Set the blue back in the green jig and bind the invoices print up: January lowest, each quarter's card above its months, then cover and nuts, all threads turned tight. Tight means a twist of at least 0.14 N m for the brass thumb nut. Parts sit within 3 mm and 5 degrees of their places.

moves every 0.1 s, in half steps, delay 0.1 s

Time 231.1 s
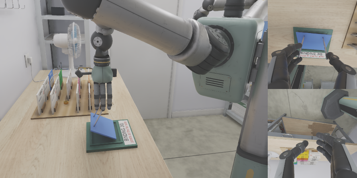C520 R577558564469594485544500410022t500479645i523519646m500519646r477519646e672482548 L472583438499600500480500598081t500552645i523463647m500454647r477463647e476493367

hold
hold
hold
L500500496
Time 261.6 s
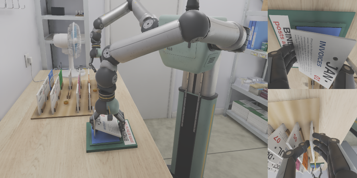C520 R440596597508594467598500522010t500484645i523511647m500512647r477511647e498487641 L478611438498598517401501483079t500547645i523450646m500450647r477449647e550509421

R504466502t500496500 L512436501i500505500m500507500r500507500e518456496
R504444502i500502500 L510424501
R502430502 L510420501
R502442498 L508424499
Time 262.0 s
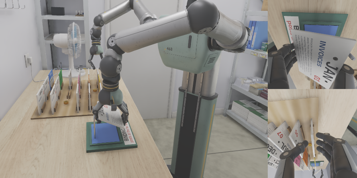C520 R440586597507594467598500522023t500479645i523519646m500519646r477519647e502482640 L480597438497598517401500483078t500546645i523451646m500450647r477450647e555499421

R504466498 L506436499
R502484500 L504458500
L504478500
hold
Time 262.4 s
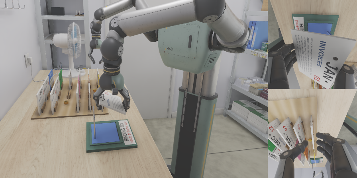C520 R440580597507594467598500522023t500479645i523519646m500519646r477519647e504481640 L481586438497598518401500483078t500546645i523451646m500450647r477450647e556494422

L502496500
hold
hold
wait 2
R504498502
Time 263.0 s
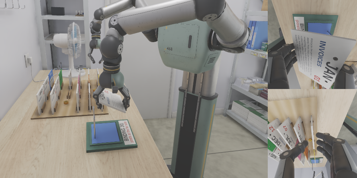C520 R440580597508594467598500522023t500479645i523519646m500519646r477519647e504481640 L481585438497598518401500483078t500546645i523451646m500450647r477450647e556494422

R506498501
hold
hold
hold
R502478500t500497499i500504500m500503500r500503499 L504484500
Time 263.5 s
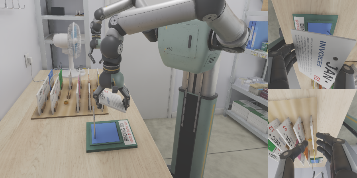C520 R440580597508594467598500522023t500479645i523519646m500519646r477519647e504480640 L481585438497598518401500483078t500546645i523451646m500450647r477450647e556494422

R502456498m500504500r500504499 L502468500
R503434488t500497500r500503500 L501446506500500502500
R501420470 L495434515498502504500
R499434434498500498500 L481444534495506509500
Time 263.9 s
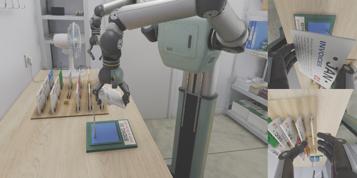C520 R440569595507594467598500522029t500476645i523522646m500523646r477522646e507476637 L480577439496598518401499484078t500546645i523451646m500450647r477450647e558488423

R494460400497500494500 L465466554493508513500
R487474381496502484500 L455484567494510517500
R485478373495506474500 L449492574492512519500
R487480375494506466500 L453496571492512517500
